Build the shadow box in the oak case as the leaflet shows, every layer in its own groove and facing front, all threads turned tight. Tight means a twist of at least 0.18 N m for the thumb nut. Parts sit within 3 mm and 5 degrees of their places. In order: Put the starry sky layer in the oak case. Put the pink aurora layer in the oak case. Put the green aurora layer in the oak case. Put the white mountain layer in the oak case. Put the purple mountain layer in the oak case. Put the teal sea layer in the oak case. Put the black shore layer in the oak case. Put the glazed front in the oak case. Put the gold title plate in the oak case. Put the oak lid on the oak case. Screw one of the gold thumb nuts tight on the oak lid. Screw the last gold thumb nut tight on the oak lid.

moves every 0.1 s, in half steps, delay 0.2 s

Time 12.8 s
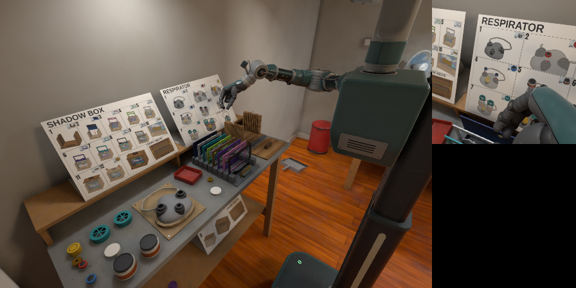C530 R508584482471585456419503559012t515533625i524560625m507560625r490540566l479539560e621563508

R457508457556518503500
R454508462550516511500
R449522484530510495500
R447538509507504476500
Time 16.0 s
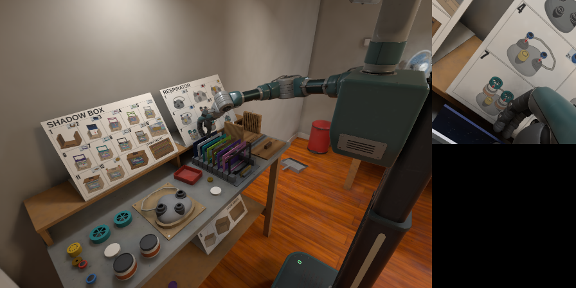C530 R483620481496600503424495565012t515533625i524560625m507560625r490540566l479539560e582565492

hold
hold
Rt500506500i500496500m500495500
hold
Rt500506500i500496500m500495500
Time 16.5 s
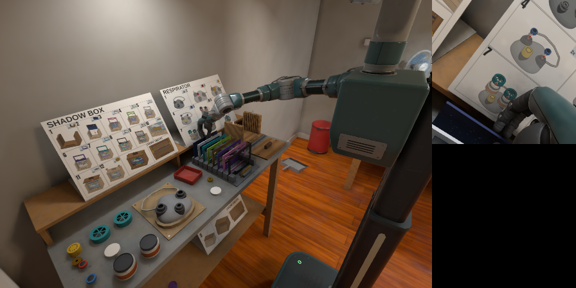C530 R483621481496600503424495565011t515534625i524560625m507560625r490540566l479539560e582566492

Rt500505500i500495500m500495500
R501492498t500501500m500499500
R501476498i500495500
R500456498t500509497i499499499m499496498r500500499
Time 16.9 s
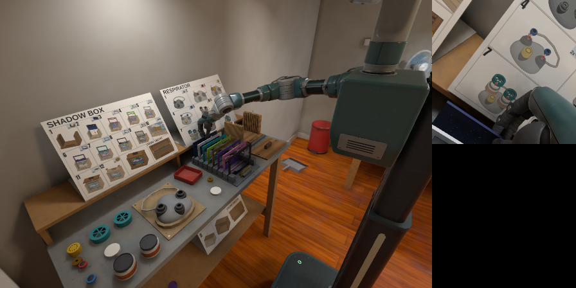C530 R483621481496600503424495565001t515539625i524555626m507554626r490540566l479539560e582566492

R499436496t501515495i499497498m499494497r500500497l500500498
R501418496t502518493i498495497m499492496
R501402496t502516494i498493497r500500497l501500497
R501394498r500500497e497458503
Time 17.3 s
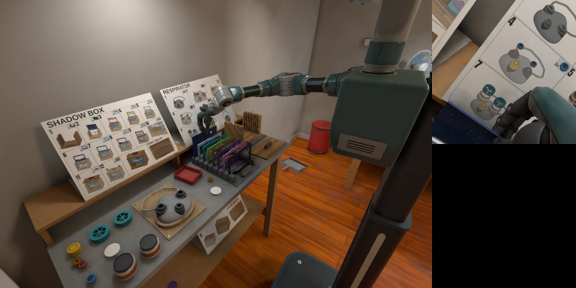C530 R483611481496600504424495565000t515541625i524555625m506554625r490540564l479539559e582563493

R501392498r500500497l501501497
R510400506r500500497
R525410525
R544436547r500501497l500500498
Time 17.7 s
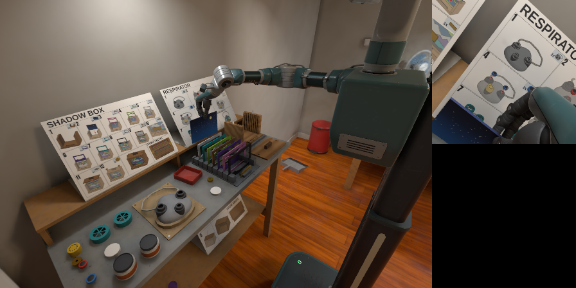C530 R483590481496600504424495565000t515541624i523555625m506554625r490540561l479539555e582553494

R559466566500498502500
R568490576
R571500580t501514495r499501498l500501499
R568500576
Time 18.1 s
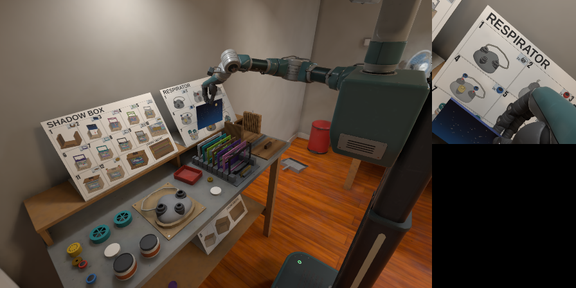C530 R492579492496600504424494565000t515541624i523555625m506554625r490541558l479540553e590547499

R567500574502500500500
R568500576r500501499l500501499
R570500578
R568500576
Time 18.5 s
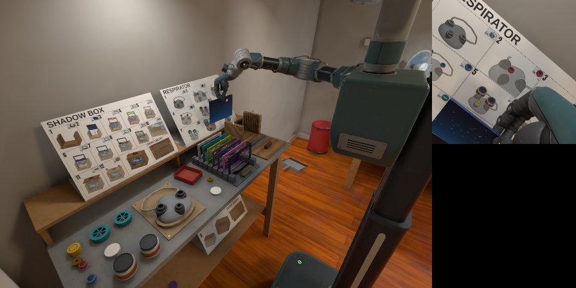C530 R506580509496600504424494565000t515541624i523555625m506554625r490542557l478541552e606548506

R564500571
R559500564502502501500
R548498552
R536498537
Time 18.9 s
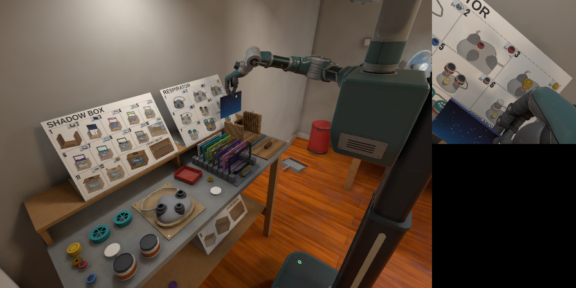C530 R520580524495600504424494565000t515541624i523555625m506554625r490542556l478541551e621549509

R522498522
R513498509
R505498503
hold
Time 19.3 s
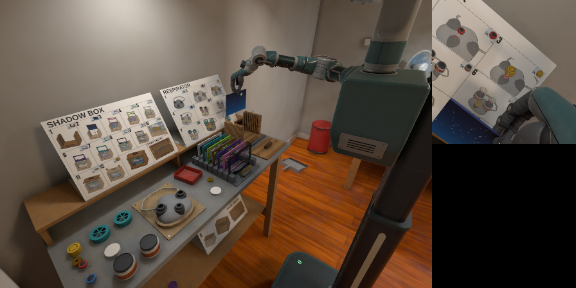C530 R526580532495600505424493565000t515541624i523555625m506554625r490542556l478541551e629549510

hold
hold
R502516491501494498500
R503530489501488496500
R504534493501490498500
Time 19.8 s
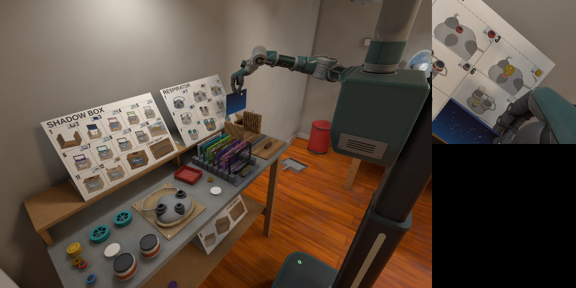C530 R526580532495600505424493565000t515541624i523555625m506554625r490542556l478541551e630549510

R501524496
R501516496
R501512496
R501510498
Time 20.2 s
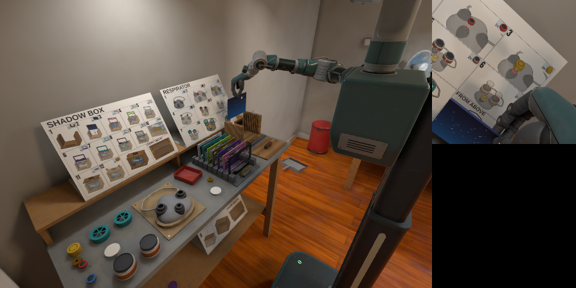C530 R527586532496600506421493561000t515541624i523555625m506554625r490542556l478541551e631552510

R500510498
hold
hold
hold
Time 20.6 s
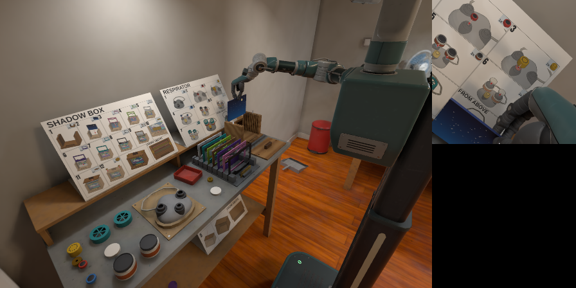C530 R527589532496600505421494561000t515541624i523555625m506554625r490542556l478541551e631553510

R501498496
hold
R501504496
R501514496
R501530498
R501544498
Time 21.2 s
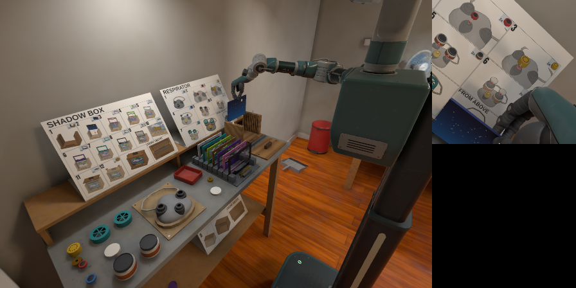C530 R527589531496600506421493561000t515541624i523555625m506554625r490542556l478541551e631553510

R501558498t500514495i499492497r500501500
R501568498
R501572498
R501568498502500500500
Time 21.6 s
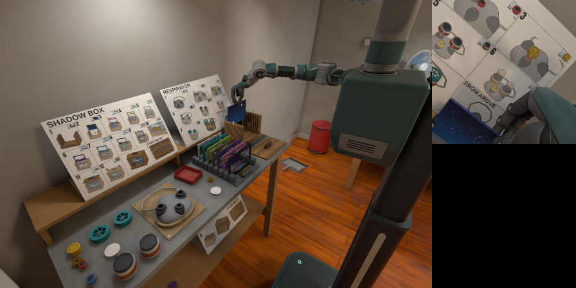C530 R527598532496600505421494561000t515541624i523554625m506554625r490542556l478541551e632556510

R501558498
R501546498
R501534496
R501520496
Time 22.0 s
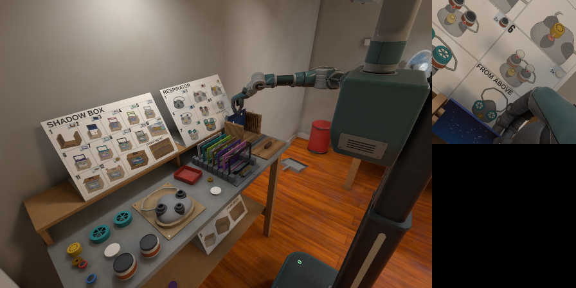C530 R527612532496600506421494560000t515541625i524554625m506554625r490543556l478541551e632561509

R501510496t500507498i499496499m500496499
R501502498t499500500i500499500m500499500
Rt500499500i500501500m500501500
Rt500499500i500502500m500502500
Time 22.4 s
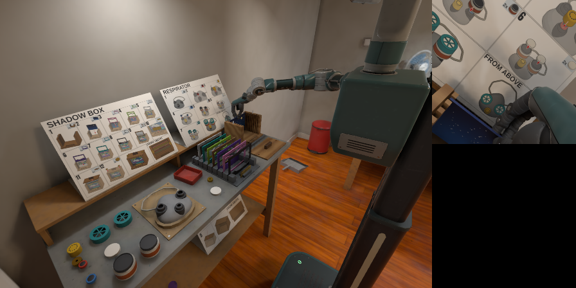C530 R527617531496600506421493560000t515540625i524554625m506554625r490543556l478541551e632563509

Rt500498499i500502499m500502499
Rt500498500i500503500m500503500
Rt500496500i500504500m500503500
Ri500502500r500498503l500499501
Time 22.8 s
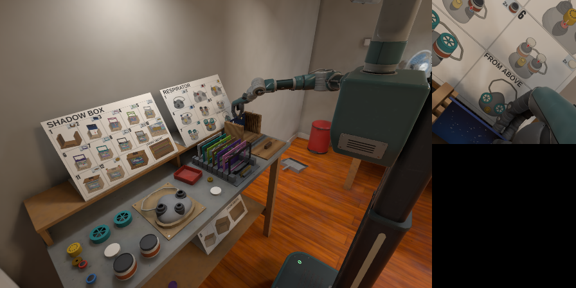C530 R528617532496600506421493560003t515538624i524557625m506556625r490543556l478541551e632563509

Rr500497504l501498505
Rr500498506l500499504
Rr500500504l500499502
Rr500500502l500500502
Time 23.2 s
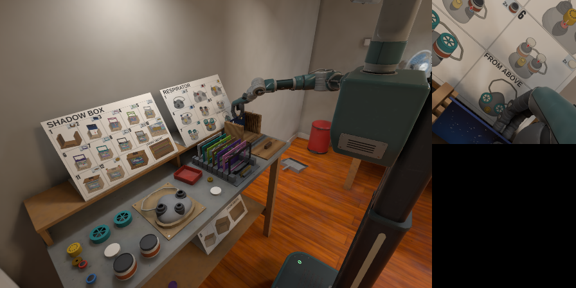C530 R528617532496600506421493560009t515535625i524559625m506559626r490540560l478540554e632563509

Rr500500502
Rr500500502
Rr500500502l501500502
R499490496r500500502
R499476496l500500502
R500460490r500500501
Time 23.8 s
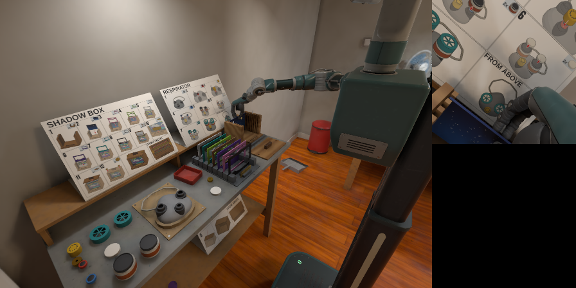C530 R528617532496600506421493560009t515535625i524559625m506559626r490540564l478540557e632563509

R500446482503500503500
R498446457504500507500
R495456427507502513500
R491474403508502515500
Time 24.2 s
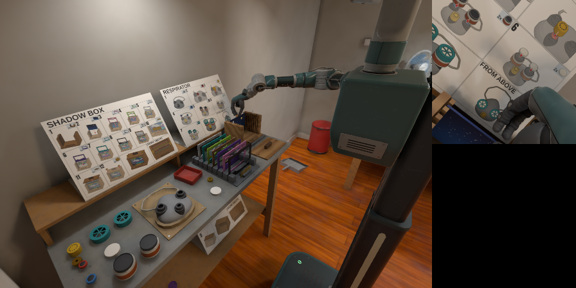C530 R527610530495600506421493560009t515535625i524559625m506559626r490540566l478540559e633561509

R488488392508502517500
R487496388508502517500
R489500385508502515500
R489500385507502511500
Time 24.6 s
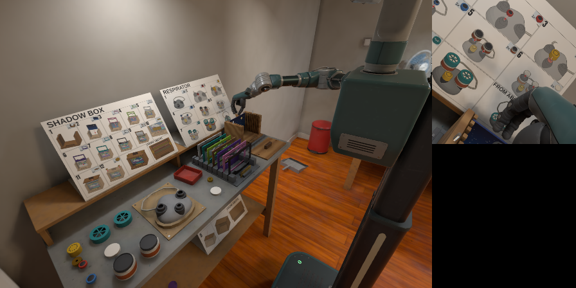C530 R525604513485598512423481561009t515535625i524559625m506559626r490540566l478540559e634562509

R487500386
R485500388498500499500
R485502388494500493500
R485504388491502488500
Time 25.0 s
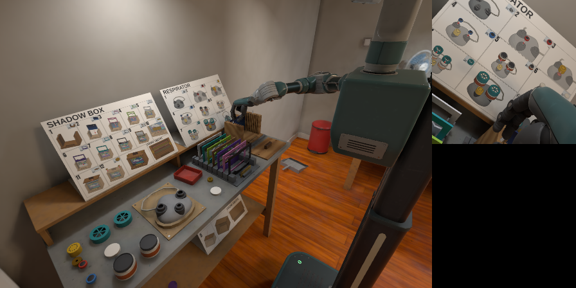C530 R523603491477596516426472561009t515535625i524559625m506559626r490540566l478540559e626567508

R483504389490502484500
R484506391489502482500
R484514391490502484500e406496467
R489532410490502486500e425492471
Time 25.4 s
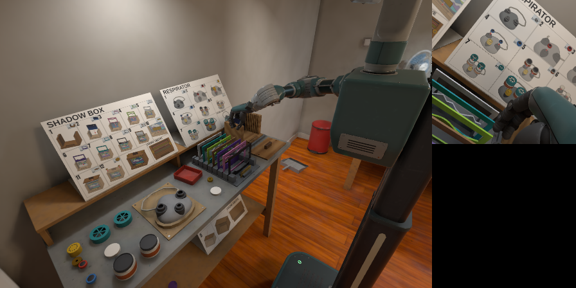C530 R520604469484598511425481563009t515535625i524559625m506559626r490540566l478540559e608570504

R493554446491502488500e460506479
R499564478e491524488
R501560494497500495500e504528493
R501544496
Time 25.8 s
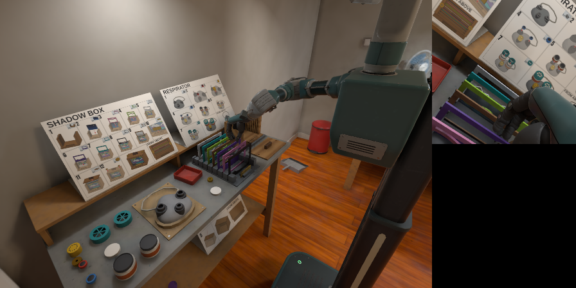C530 R518611451494600505424493565009t515535625i524559625m506559626r490540566l478540559e593570497

R499526496
R499514496
hold
hold
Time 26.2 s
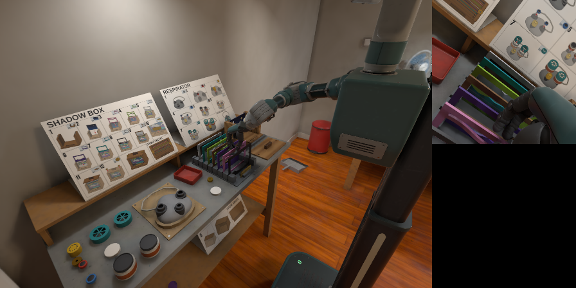C530 R519620451497600503424496565009t515535625i524559625m506559626r490540566l478540559e593575496

Rm500501500
hold
Rt500506500i499496500m500495500
Rm500496500
Rt500506500i500495500m500495500
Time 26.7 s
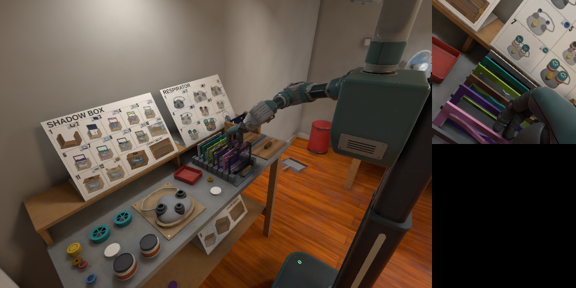C530 R518621451497600503424495565009t515535625i524559625m506558625r490540566l478540559e594575496

Rt500502499i500495500m500499500
Ri500495500
Rt501507498i499499499m500497499
Rt501513496i499498498m500495497r500500498l501500498
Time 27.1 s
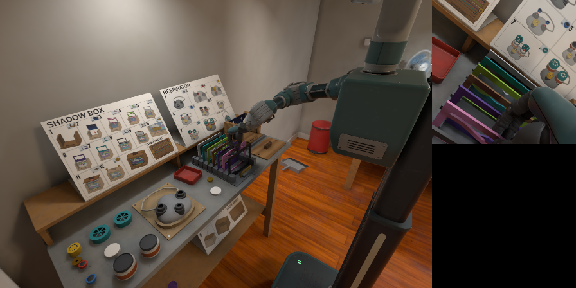C530 R518621451497600503424495565001t515538625i524554626m506554626r490540566l478540559e594575496

Rt502518494i498495497m500493496r500500497
R501490496r500500497l501500497
R501474496t502515495r500500497
R499454496i499493497m499492496r500500497l500500498
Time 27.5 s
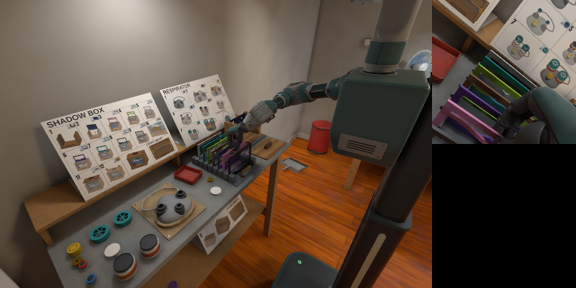C530 R518621451497600503424495565000t515541624i523554625m507554625r490540564l479540557e594575496

R499436496r500500497l500500498
R499418496e486436512
R501402496r500501497l500501498e487422513
R501394496500500500500e488424509
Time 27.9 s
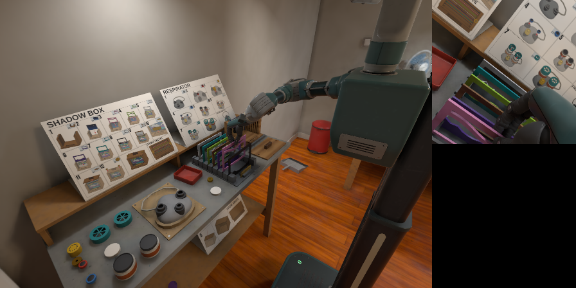C530 R518611451497600503424495565000t515541625i524554625m507554625r490540560l479540555e592571497

R501392496r500501498l500501498e491416506
R503398512e507420511
R505412540500500502500r499501498l500501498e531440519
R511440569
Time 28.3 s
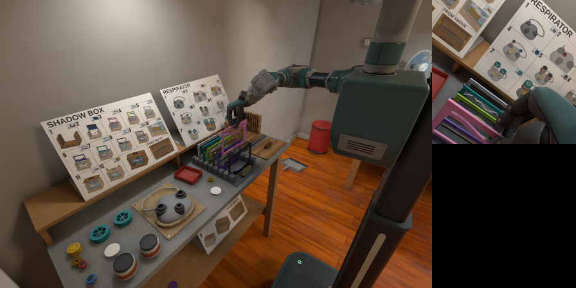C530 R518590451496600504424495565000t515541625i524554625m507554625r490541558l478541552e589555499

R514470591
R516492601
R517500603
R516500601502500501500
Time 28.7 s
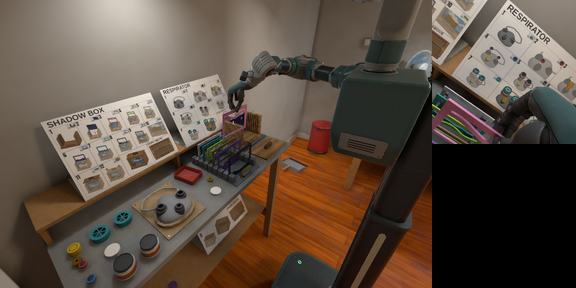C530 R520580466496600503424495565000t515541625i524554625m507554625r490542556l478542551e599546504

R514500602e570518516
R515500603e564520511
R517500605
R517498605
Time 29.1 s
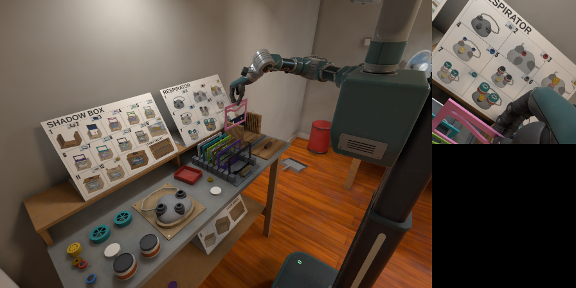C530 R523580487496600504424494565000t515541625i524554625m507554625r490542556l478542551e615548508

R518502601502500501500
R516500599
R515500595
R512498585
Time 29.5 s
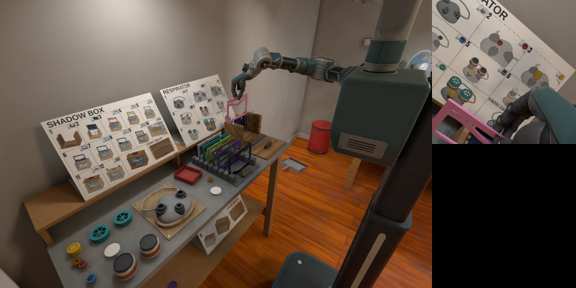C530 R526580509495600504424494565000t515541625i524554625m507554625r490542556l478542551e626550510

R511498569
R510498549
R507500529
R504498516
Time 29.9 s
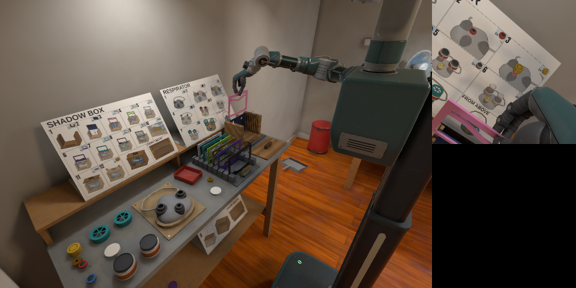C530 R529580526495600504424494565000t515541625i524554625m507554625r490542556l478542551e631550510

hold
R500498498
hold
hold
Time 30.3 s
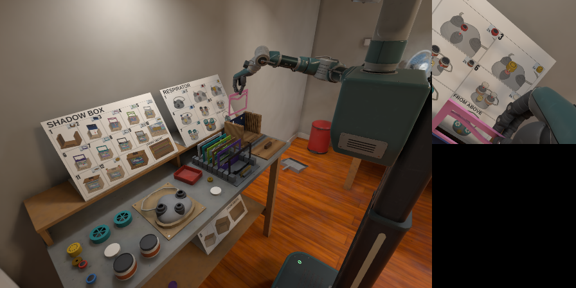C530 R529580530495600504424493565000t515541625i524554625m507554625r490542556l478542551e632551510

R503518495501500498500
R503534495502498493500
R503536497
R501524498
R501516496
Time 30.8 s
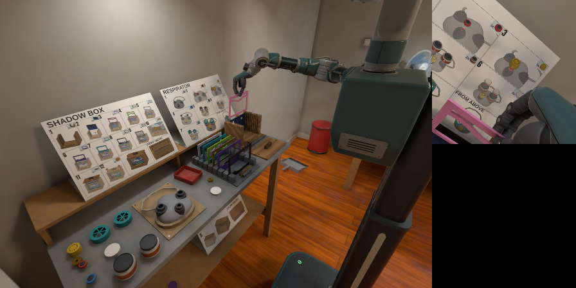C530 R530584529497600505424494564000t515541625i524554625m507554625r490542556l478542551e632552510

R501512496
R499510496
R500510498
hold
